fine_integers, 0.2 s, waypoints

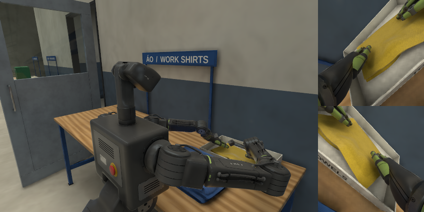R 639 -190 6, 0 0 -100, 98 19 1, 30, tips 56 104 74, 27 144 97, 5 154 102, -18 145 98, -40 123 85. L 657 44 2, 1 -1 -100, -98 19 -1, 30, tips 55 -104 74, 27 -144 97, 4 -154 102, -17 -144 97, -39 -121 88. Base. Camera -301 -581 619, 61 75 -26, 77 -64 -3
63856,-19002,626,19927,24270,85,2970,5583,10404,7405,2671,14374,9684,454,15373,10160,-1761,14479,9772,-3984,12263,8537,65726,4415,223,-19990,24217,-256,2993,5531,-10371,7446,2657,-14373,9677,443,-15355,10219,-1732,-14442,9722,-3948,-12068,8813,0,0,0

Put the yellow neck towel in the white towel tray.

64061,-18975,390,19928,24278,81,3035,5577,10328,7557,2635,14310,9744,468,15256,10278,-1754,14493,9755,-4028,12280,8613,65726,4444,196,-20036,24266,-159,2825,5621,-10405,7489,2701,-14355,9721,443,-15120,10493,-1762,-14517,9677,-3948,-12291,8489,8,-42,-1
